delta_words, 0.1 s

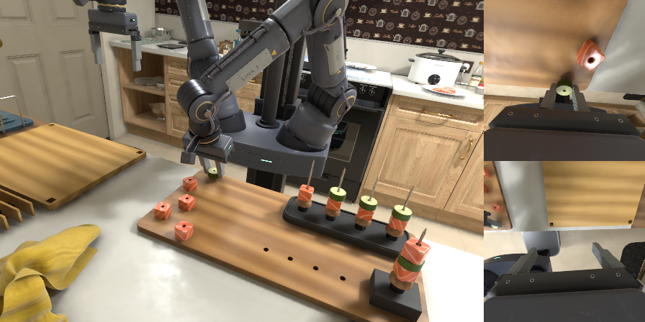R -312 160 800, 0 100 0, -94 0 34, 110. L -37 381 662, 16 91 37, -92 0 40, 30. Base. Camera 421, 4 46 88, 100 -9 0

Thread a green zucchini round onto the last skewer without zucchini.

R right 0 tipaway 0 L right 17 up 36 near 10 tipaway 0 close 1
